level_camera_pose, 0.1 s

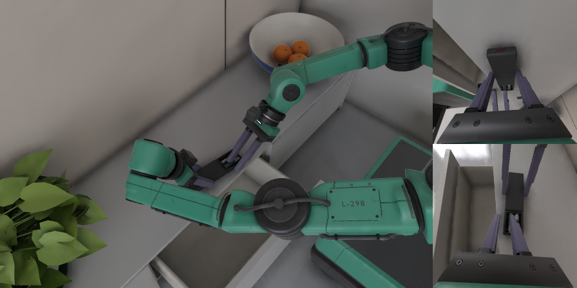R 34 777 507, -52 76 -39, -60 0 80, 22. L -48 788 474, 42 85 32, -60 0 80, 47. Camera 1069, -2 81 59, 100 2 0
R509694377448576461440500580022 L488697368542585532440500580047

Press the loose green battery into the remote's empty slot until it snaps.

R509695376 L488697368542585532440500580037
